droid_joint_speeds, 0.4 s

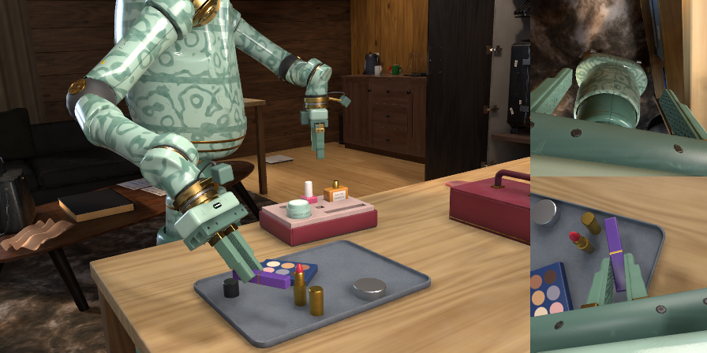R joints -42 24 51 91 77 -44 -13, 159 -675 74, 56 -34 -76, -51 -86 1, 15. L joints 58 18 -86 105 90 -112 121, 347 23 114, 0 0 -100, 0 -100 0, 110. Torso joints 371. Base. Camera 185 -1395 394, 1 97 -24, 100 -2 -5

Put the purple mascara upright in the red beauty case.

[-0.26, 0.17, 0.05, 0.75, -0.34, -0.87, 1.52, 1.00, 0.00, 0.00, 0.00, -0.01, 0.00, 0.00, 0.00, 0.00, 0.001, 0.000, 0.000, 0.000]
